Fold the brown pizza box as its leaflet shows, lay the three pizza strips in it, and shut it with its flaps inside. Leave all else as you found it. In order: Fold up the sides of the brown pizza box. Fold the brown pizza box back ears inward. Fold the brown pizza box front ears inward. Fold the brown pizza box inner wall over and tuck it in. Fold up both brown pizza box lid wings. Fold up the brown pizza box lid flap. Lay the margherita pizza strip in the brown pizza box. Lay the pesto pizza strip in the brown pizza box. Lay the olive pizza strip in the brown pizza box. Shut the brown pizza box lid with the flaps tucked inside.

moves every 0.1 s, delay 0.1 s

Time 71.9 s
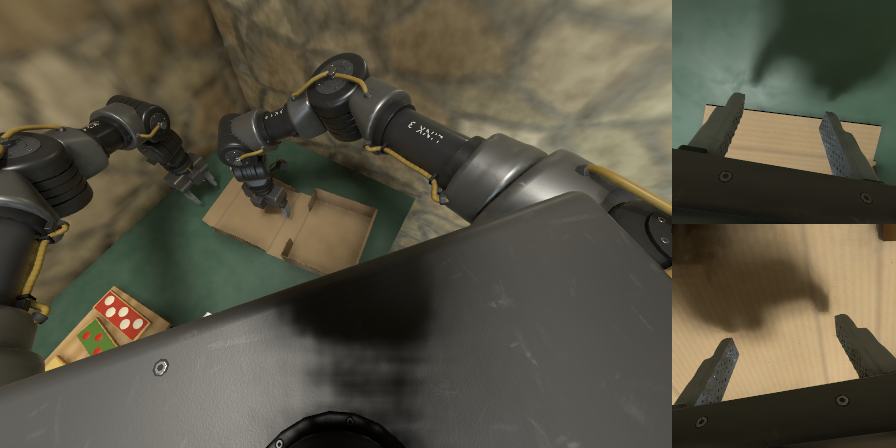C565 R450660334500600500592500462090e504562332 L391660351500600500546500589070e391565295 E481565

hold
hold
R502500504 L502500505
R503502508 L504502509
R503510507 L504512507
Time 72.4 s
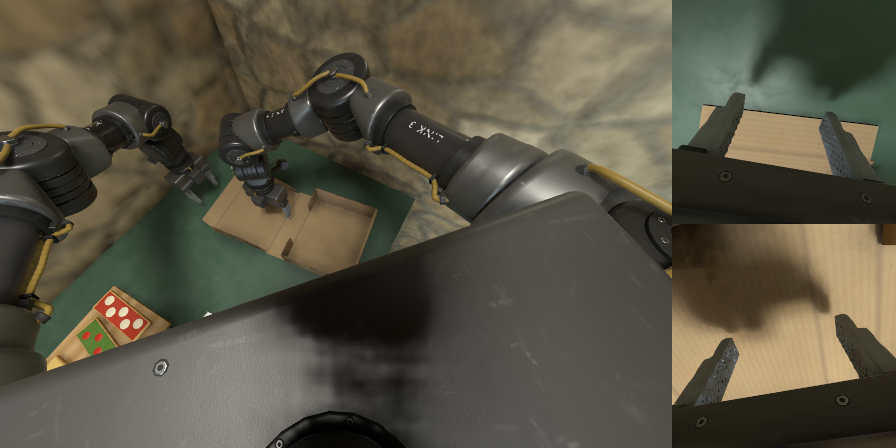C565 R451660335500600500592500462090e505562332 L391660352500600500546500589070e393565296 E481565

R502519502 L502521502
R500520500 L500522499498500501500
R499516499 L500515499498500501500
R500511500 L504507499
R501508500 L505502498499500501500
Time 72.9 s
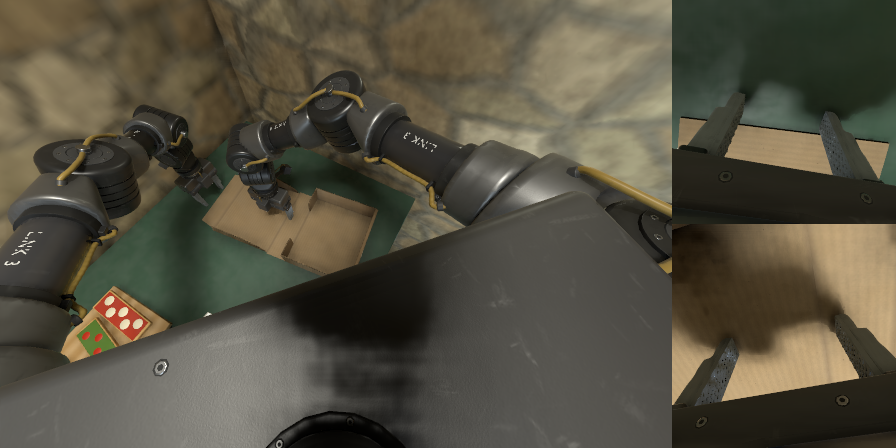C565 R451668336500600500592500462089e504567330 L392668353499600498546502589070e405573299 E481565

R500508500 L508501497
L509502497
L510502497
L510502497501502498500
L510501497504502496500
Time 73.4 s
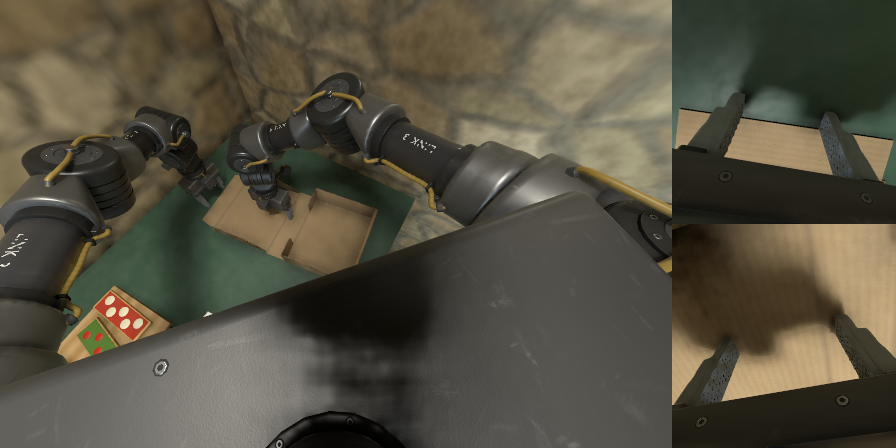C565 R451668337500600500592500462089e503568330 L394668352497600499544503590070e403572299 E481565

L509500498506503494500
L508499498507503494500
L509498498507503494500
L510499497504498495500
L509500497501493496500
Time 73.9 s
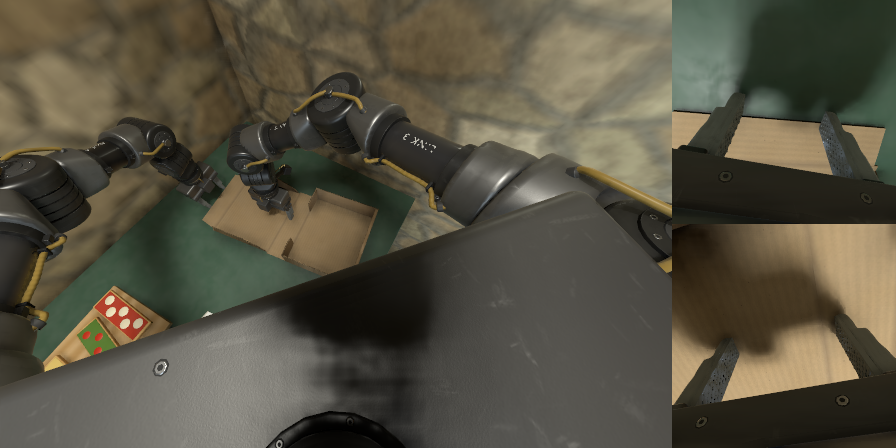C565 R451668337500600500593500462089e503568331 L395667352502599512544489589070e386571291 E481565

L507501498499490496500
L506501499498490495500
L508499499498493496500
L510495499
L512491499498498497500
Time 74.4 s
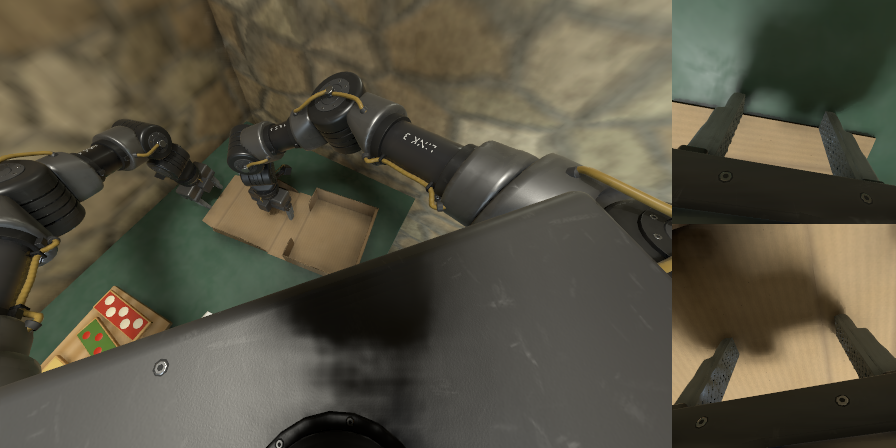C565 R451668337500600500593500463089e504568331 L394666351502599512531488594070e384572289 E481565

L513489498497498497500
L516489497496500498500
L519489496495502499500
L522492495494503499500
L523497494493503499500
